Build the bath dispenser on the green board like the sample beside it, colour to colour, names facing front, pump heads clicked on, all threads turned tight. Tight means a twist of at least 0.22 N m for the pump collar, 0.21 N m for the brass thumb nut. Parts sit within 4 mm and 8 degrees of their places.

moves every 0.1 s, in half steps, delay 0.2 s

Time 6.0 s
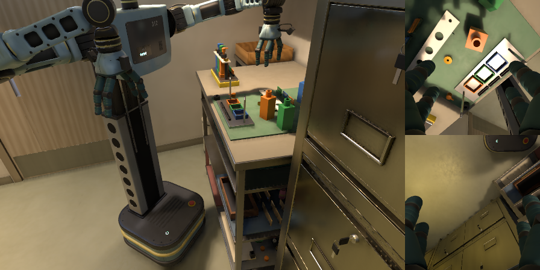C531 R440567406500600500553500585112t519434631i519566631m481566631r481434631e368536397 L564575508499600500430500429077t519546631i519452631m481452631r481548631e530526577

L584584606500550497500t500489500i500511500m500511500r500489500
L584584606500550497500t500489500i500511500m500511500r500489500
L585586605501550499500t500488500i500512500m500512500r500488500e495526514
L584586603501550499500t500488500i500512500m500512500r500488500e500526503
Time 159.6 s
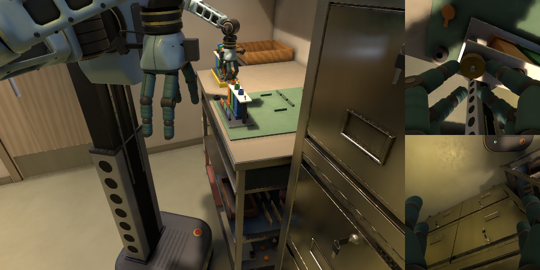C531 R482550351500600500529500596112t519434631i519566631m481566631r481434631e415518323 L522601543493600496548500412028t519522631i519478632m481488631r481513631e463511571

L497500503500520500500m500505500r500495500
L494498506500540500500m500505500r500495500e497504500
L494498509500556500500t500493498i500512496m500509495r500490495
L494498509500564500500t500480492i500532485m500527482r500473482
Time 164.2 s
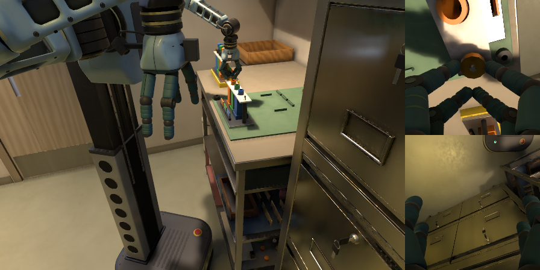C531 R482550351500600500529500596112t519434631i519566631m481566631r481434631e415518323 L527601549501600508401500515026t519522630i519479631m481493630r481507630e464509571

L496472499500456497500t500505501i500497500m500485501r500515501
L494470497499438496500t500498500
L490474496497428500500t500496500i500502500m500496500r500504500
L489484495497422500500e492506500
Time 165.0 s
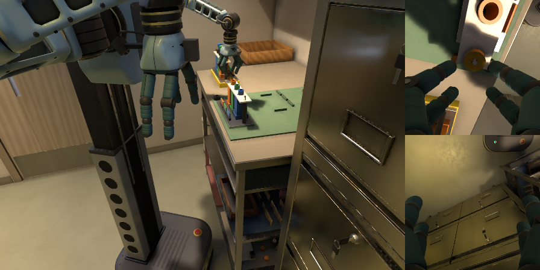C531 R482550351500600500529500596112t519434631i519566631m481566631r481434631e415518323 L525595548498600507410501457036t519526631i519474631m481474631r481526631e461509570

L486502495500422503500
L489506495500424503500e499506501
L494514497501432501500
L496520499503444500500
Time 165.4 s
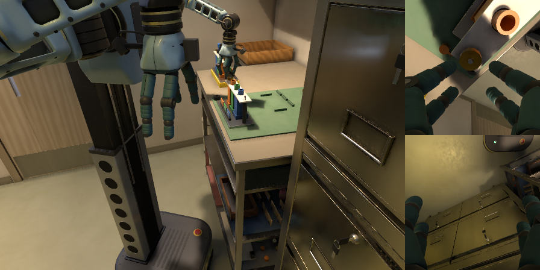C531 R482550351500600500529500596112t519434631i519566631m481566631r481434631e415518323 L522596547493600504437499422036t519526631i519474631m481474631r481526631e461508570

L497524500503464500500
L497522500
L497516500
hold
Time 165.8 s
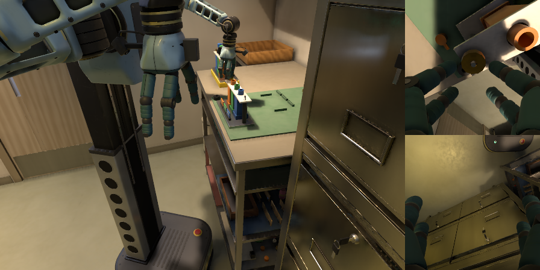C531 R482550351500600500529500596112t519434631i519566631m481566631r481434631e415518323 L522599547492600503464500407036t519526631i519474631m481474631r481526631e462510571

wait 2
Lt500497500i500503500m500503500r500497500
Lt500496500i500505500m500505500r500495500
L500500500t500496500
Lt500496500i500505500m500505500r500495500
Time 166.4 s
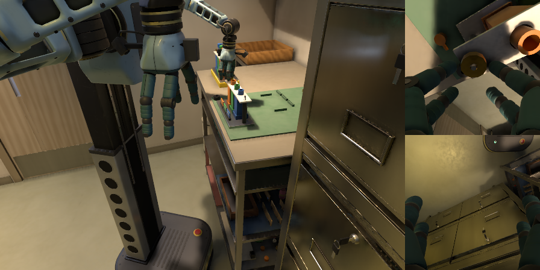C531 R482550351500600500529500596112t519434631i519566631m481566631r481434631e415518323 L521601547492600503464500407035t519526631i519474631m481474631r481525631e463510571

Lt500501500i500505500m500505500r500495500
Lm500505500r500495500
Li500499500m500505500r500495500
Li500499500m500505500r500495500
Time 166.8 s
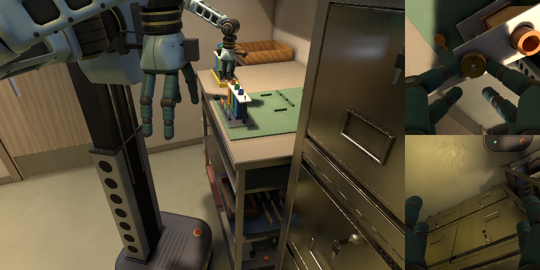C531 R482550351500600500529500596112t519434631i519566631m481566631r481434631e415518323 L522601547492600503464500407027t519522631i519480631m481480631r481520631e464510571

Lm500505500r500495500
Lm500505500r500495500
Lm500505500r500495500
L497498500501504499500m500505500r500495500
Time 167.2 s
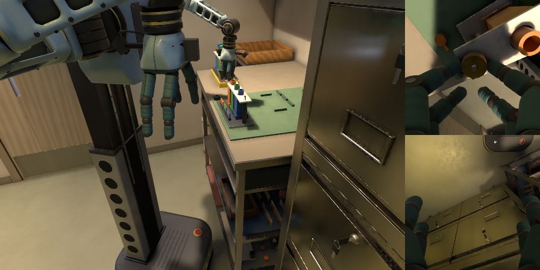C531 R482550351500600500529500596112t519434631i519566631m481566631r481434631e415518323 L522601547492600503464500407028t519524631i519479631m481486631r481514631e464510571

L499498501501520499500m500505500r500495500
L501500504500538500500m500505500r500495500
L502500507500552500500m500505500r500495500
L503500508500558500500t500487497i500520493m500517491r500482491
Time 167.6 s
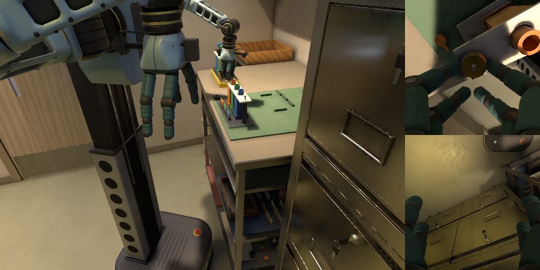C531 R482550351500600500529500596112t519434631i519566631m481566631r481434631e415518323 L522601547492600503462500408029t519524631i519479631m481491631r481509631e463510571

L504498507500560500500t500474489i500538479m500533475r500467475e500502500
L506498506500560500500t500466481i500548464m500542458r500458458e496504501
L506498506500562500500t500468482m500541460r500459459
L504498504500558500500t500470484i500545467m500540463r500460463
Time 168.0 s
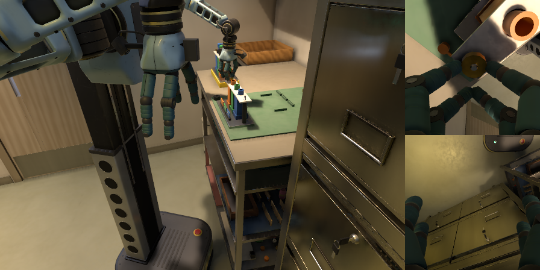C531 R482550351500600500529500596112t519434631i519566631m481566631r481434631e415518323 L522601548494600505435500424023t519521630i519482631m481495630r481505631e464509570

L503498503500542500500t499475489i500538476m500535473r500465472
L501498501t499473487i500542471m500537468r500462467
Lt498470484i500545466m500540462r500460462
Lt498469483i500546464m500542460r500458460
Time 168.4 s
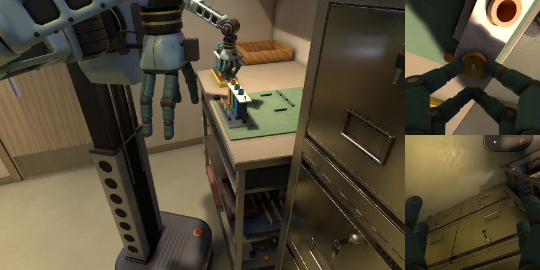C531 R482550351500600500529500596112t519434631i519566631m481566631r481434631e415518323 L524601549496600507414500449021t520519629i519483631m481495630r481504630e464509571

hold
Lt499469483
Lt500483493i500528486m500525483r500475483
Lt501500500i500499500m500499500r500501500
Lt500502500i500498500m500498500r500502500
Lt499504500i500496500m500496500r500504500
